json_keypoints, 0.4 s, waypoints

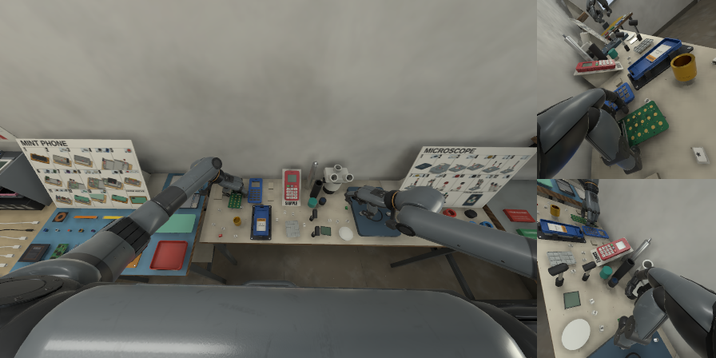R 417 -326 139, -1 1 -100, 83 56 0, 24, tips 17 19 107, 26 74 109, 6 44 75, -13 40 67. L 535 159 11, 1 -1 -100, -5 100 -1, 41, tips 17 -7 117, 27 -85 119, 6 -44 75, -13 -40 66. Base. Camera 121 1 757, 56 1 -83, 2 -100 0
{"right": {"points": [417.8, -327.7, 259.2, 398.6, -338.5, 139.2, 434.9, -313.8, 139.2], "thumb": [17.0, 18.5, 107.3], "index": [26.4, 73.9, 109.4], "middle": [5.6, 43.8, 75.0], "ring": [-13.1, 40.1, 66.5]}, "left": {"points": [533.8, 160.6, 131.1, 533.1, 189.5, 10.7, 536.3, 128.7, 11.5], "thumb": [17.4, -7.1, 117.3], "index": [27.2, -85.3, 119.0], "middle": [5.6, -43.8, 74.9], "ring": [-13.1, -40.4, 66.4]}, "base": [0.0, 0.0, 0.000]}

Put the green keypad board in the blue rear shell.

{"right": {"points": [418.1, -328.1, 259.1, 398.7, -338.9, 139.1, 435.3, -313.4, 139.1], "thumb": [16.8, 17.6, 108.2], "index": [26.0, 73.3, 109.4], "middle": [5.6, 43.9, 75.1], "ring": [-13.3, 40.1, 66.7]}, "left": {"points": [534.1, 160.7, 130.9, 533.6, 186.1, 10.5, 536.3, 132.1, 11.3], "thumb": [16.9, -13.9, 110.2], "index": [26.7, -78.3, 111.0], "middle": [5.6, -44.3, 74.5], "ring": [-13.3, -40.5, 66.8]}, "base": [0.1, 0.0, 0.000]}
